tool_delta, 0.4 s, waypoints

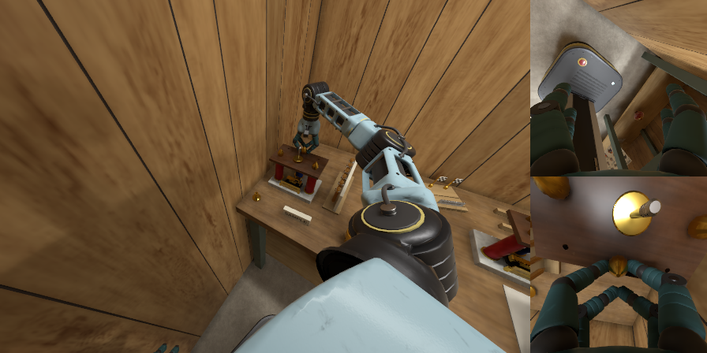R 167 442 615, 0 100 0, -95 0 31, 17, tips 19 -17 130, 19 17 131, -19 5 127, -19 -6 127. L -254 665 -57, 21 92 33, 4 -34 94, 112, tips 19 66 131, 19 -66 131, -19 -66 131, -19 66 131. Base. Head -42 45. Camera 1375, 0 71 71, 100 0 0

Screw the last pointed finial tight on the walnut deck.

R501492499500500549485t500515494i500476489m500488494r500512493 L500500500500500500500 B500500500
